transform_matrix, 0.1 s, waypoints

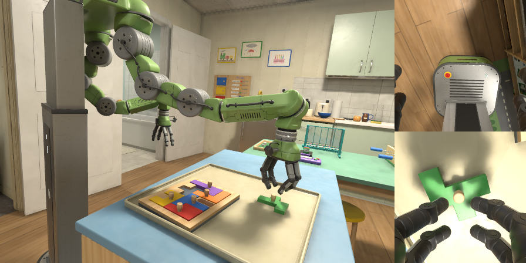R 342 -695 65, -1 1 -100, 4 100 1, 23, tips 18 -20 147, 18 19 147, -18 19 146, -18 -19 147. L 385 50 47, 0 0 -100, 0 -100 0, 126, tips 18 74 147, 18 -74 147, -18 -74 147, -18 74 147. Base. Camera -288 -1004 331, 65 74 -17, 75 -65 7
right matrix: -0.999 0.039 -0.008 0.342 0.039 0.999 0.013 -0.695 0.008 0.012 -1.000 0.065; gripper: 0.023; thumb: 0.018 -0.020 0.147; index: 0.018 0.019 0.147; middle: -0.018 0.019 0.146; ring: -0.018 -0.019 0.147
left matrix: 1.000 0.000 -0.002 0.385 0.000 -1.000 0.001 0.050 -0.002 -0.001 -1.000 0.047; gripper: 0.126; thumb: 0.018 0.074 0.147; index: 0.018 -0.074 0.147; middle: -0.018 -0.074 0.147; ring: -0.018 0.074 0.147
base: 0.000 0.000 0.000

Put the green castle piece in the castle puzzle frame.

right matrix: -0.999 0.050 0.003 0.342 0.050 0.999 -0.001 -0.696 -0.004 -0.001 -1.000 0.060; gripper: 0.024; index: 0.018 0.020 0.147; ring: -0.018 -0.019 0.146
left matrix: 1.000 0.000 -0.001 0.385 0.000 -1.000 0.000 0.051 -0.001 0.000 -1.000 0.048
